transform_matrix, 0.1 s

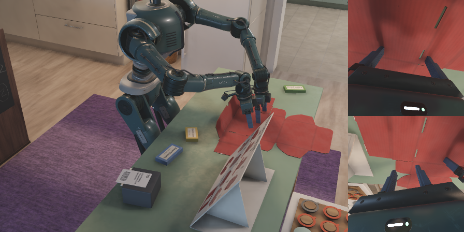R 548 -163 885, 26 6 -96, -35 93 -4, 50. L 555 60 796, 15 0 -99, 0 100 0, 110. Base. Camera 842 -1604 1812, -35 77 -53, 91 42 0
right matrix: -0.897 -0.353 0.265 0.548 -0.351 0.935 0.055 -0.163 -0.267 -0.044 -0.963 0.885; gripper: 0.050
left matrix: -0.989 -0.001 0.148 0.555 -0.001 1.000 -0.001 0.060 -0.148 -0.001 -0.989 0.796; gripper: 0.110
base: 0.000 0.000 0.000

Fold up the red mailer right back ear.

right matrix: -0.926 -0.218 0.307 0.570 -0.207 0.976 0.068 -0.170 -0.315 -0.001 -0.949 0.877
left matrix: -0.990 0.009 0.141 0.552 0.009 1.000 -0.002 0.061 -0.141 -0.001 -0.990 0.781
